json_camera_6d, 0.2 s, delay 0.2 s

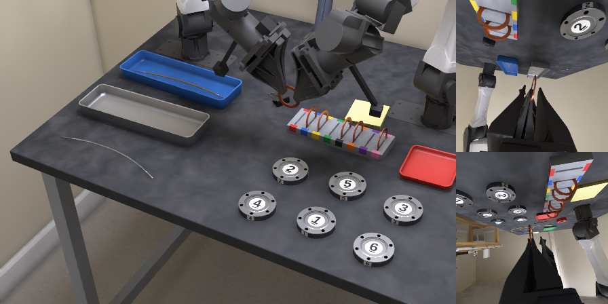R 101 -121 1442, 72 69 2, 49 -53 69, 1. L 140 -109 1428, -68 26 69, -49 54 -69, 22. Camera 957, -5 -78 -63
{"right": {"position": [0.101, -0.121, 1.442], "rotation": [-0.489, 0.492, 0.720, 0.486, -0.532, 0.694], "gripper": 0.001}, "left": {"position": [0.140, -0.109, 1.428], "rotation": [0.545, 0.803, 0.241, -0.490, 0.539, -0.685], "gripper": 0.022}}

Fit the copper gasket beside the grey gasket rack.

{"right": {"position": [0.101, -0.121, 1.442], "rotation": [-0.488, 0.494, 0.719, 0.484, -0.533, 0.694], "gripper": 0.000}, "left": {"position": [0.135, -0.106, 1.428], "rotation": [0.536, 0.813, 0.227, -0.501, 0.523, -0.690], "gripper": 0.022}}
